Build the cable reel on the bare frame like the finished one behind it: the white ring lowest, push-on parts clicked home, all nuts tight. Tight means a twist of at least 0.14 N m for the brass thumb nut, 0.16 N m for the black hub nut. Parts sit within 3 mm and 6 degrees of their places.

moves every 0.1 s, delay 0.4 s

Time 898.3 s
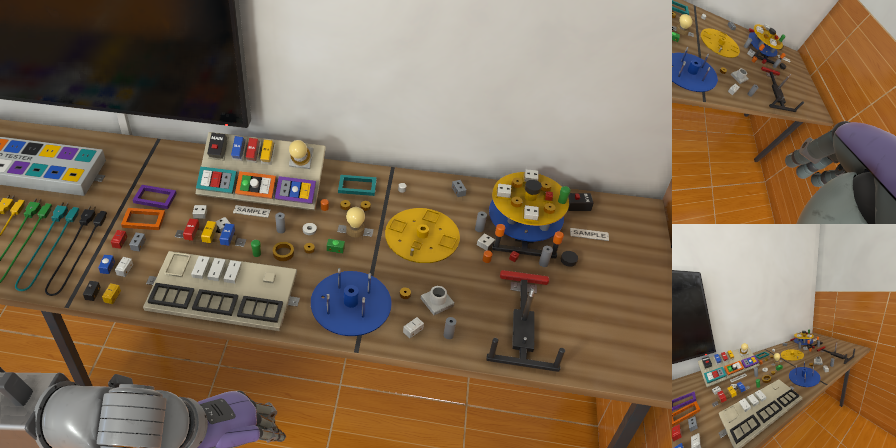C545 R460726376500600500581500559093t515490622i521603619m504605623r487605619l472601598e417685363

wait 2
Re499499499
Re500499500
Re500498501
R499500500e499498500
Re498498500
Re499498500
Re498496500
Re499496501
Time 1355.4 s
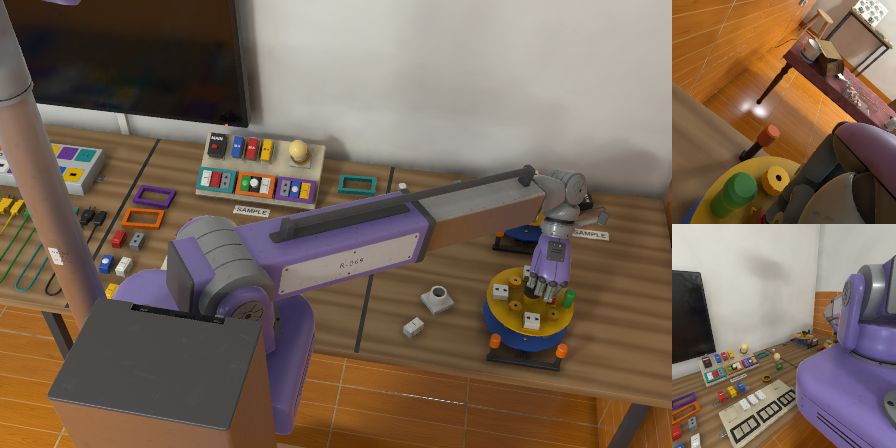C545 R608794491500600500477500403000t521545580i518546618m506537587r491531578l480532571e589739507

Ri498512503
hold
Ri498513504
R501506502i497517505
R500493501500500500500i498513504
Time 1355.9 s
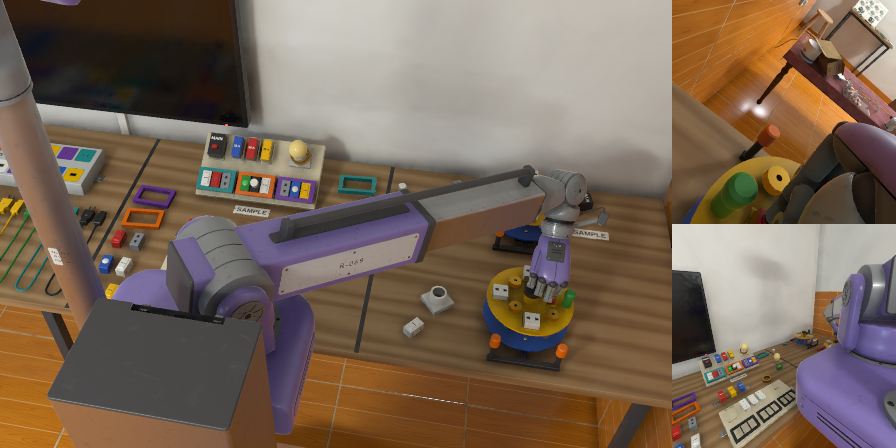C545 R608794491501600500477500403000t521545580i518546618m506537587r491531578l480532571e589739507

R503482499i498513504
R511475497i498512503
R518478496i500498500
R521490497i501494499
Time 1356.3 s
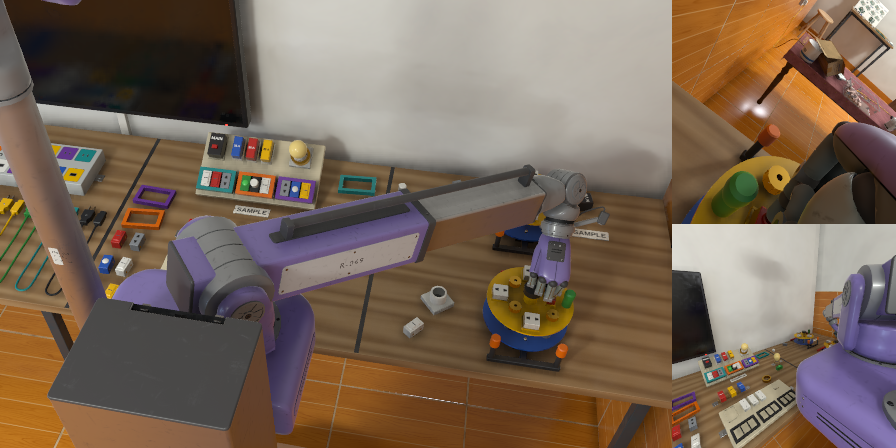C545 R608794491501600500477500403000t521545580i518548619m506537587r491531578l480532571e589739507

R517499498i501493498
R510505499i501493498
R503506499
R499506500i501496499
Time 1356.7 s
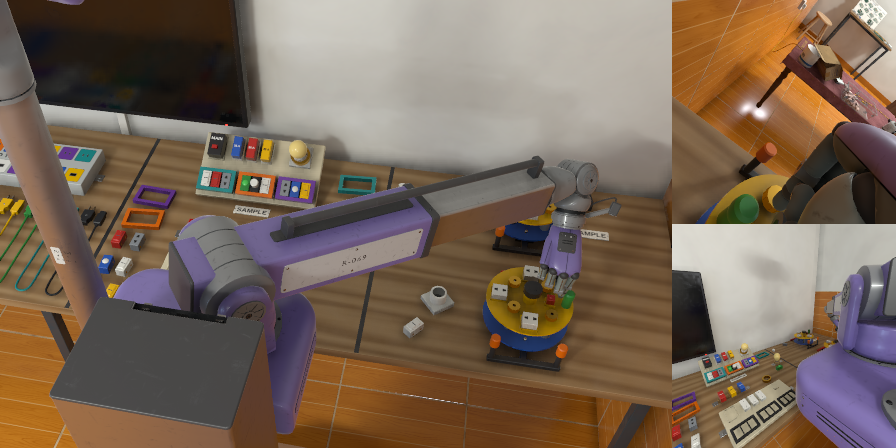C545 R612787490501600500477500403000t521545580i516561622m506537587r491531578l480532571e592732507

R499506500
R499507500i500501500
R499508500501500501500i500501500
R499511501i500501500
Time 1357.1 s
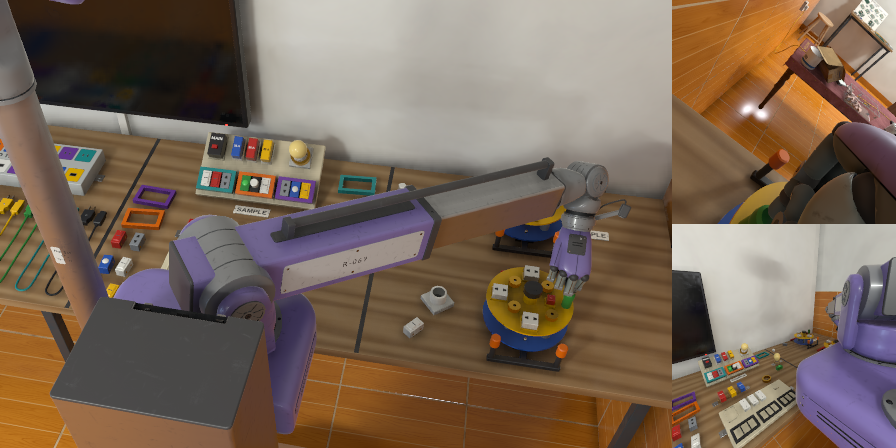C545 R616788489500600499477500403000t521545580i518551619m506537587r491531578l480532571e597733506

R499512502i499502501
Ri499503502
Ri499503502
hold
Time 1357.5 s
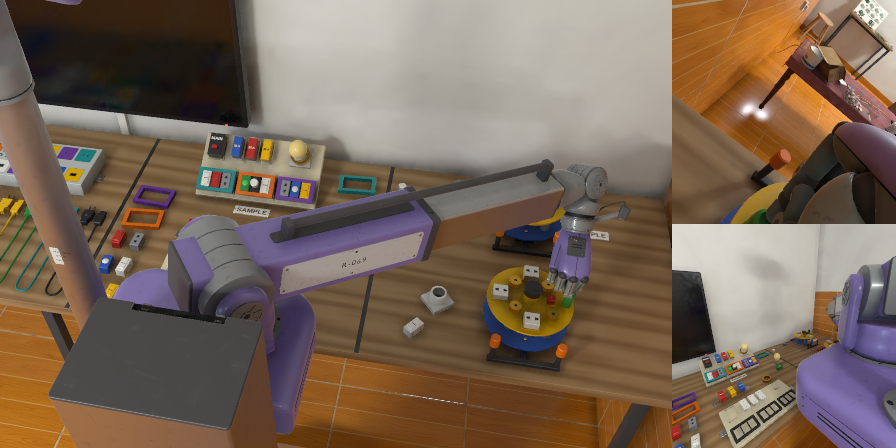C545 R616789489501600500477500403000t521545580i519546618m506537587r491531578l480532571e597734506

Ri499506502
Ri498507502
R499511503i498508502
R499512503i498509503
R499513503
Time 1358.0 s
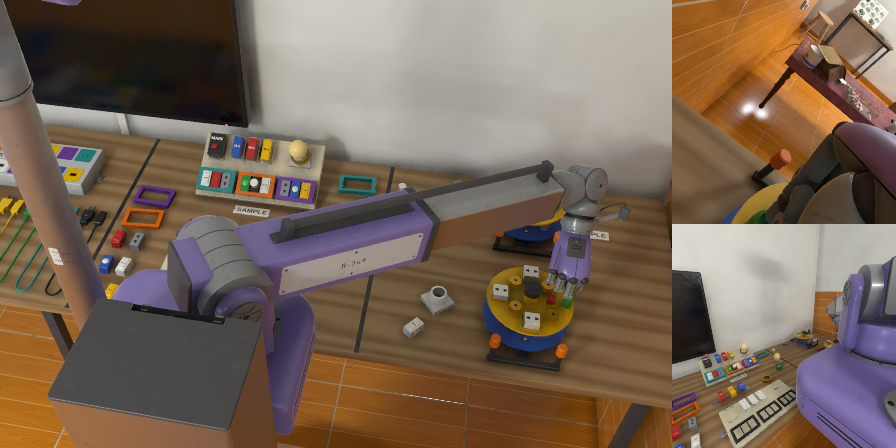C545 R616789489501600500476500403000t521544580i519545618m506537587r491531578l480532571e597735506

Ri498510503
hold
Ri498511503
hold
R499507501i497513503
R498492498500500500500i497515504
R496481488i497517504
R492481470i498506502
R488490456i501495499
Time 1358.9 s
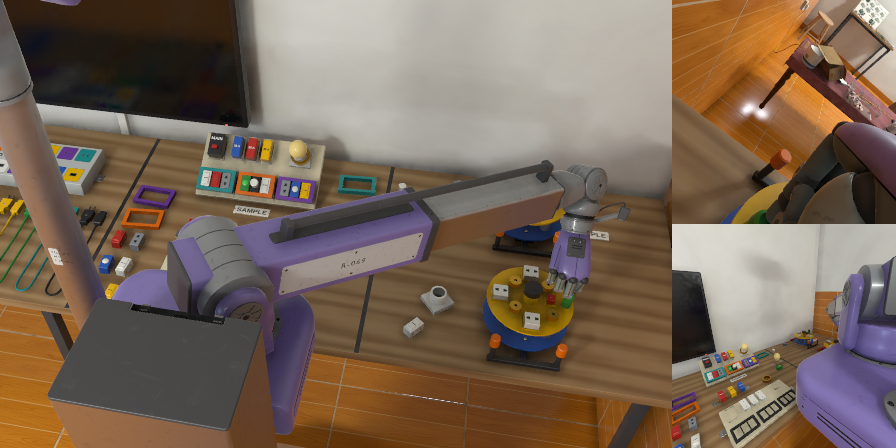C545 R616789489501600500477500403000t521545580i518546617m506537587r491531578l480532571e597735506

R485503449500500501500i501491499
R486513453500500501500
R489523464i501496499
R493528477i501497499
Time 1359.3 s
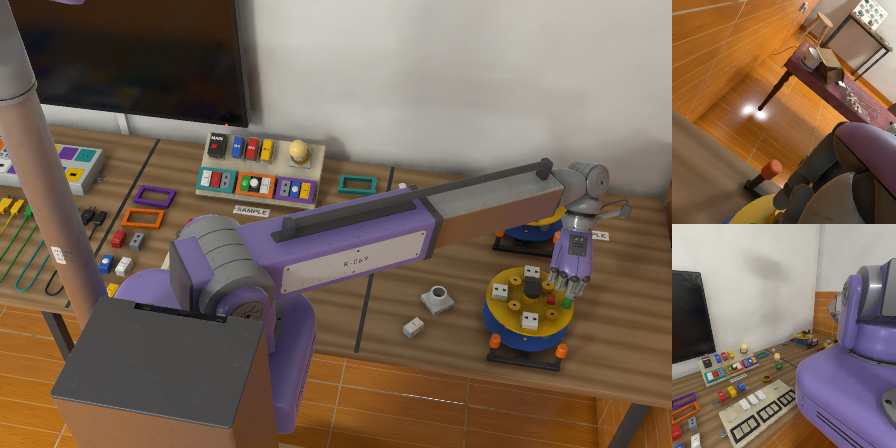C545 R616785486501600500477500403000t521545580i516561621m506537587r491531578l480532571e595730502

R496529488
R499524496i500498500
R499516499
R500510500
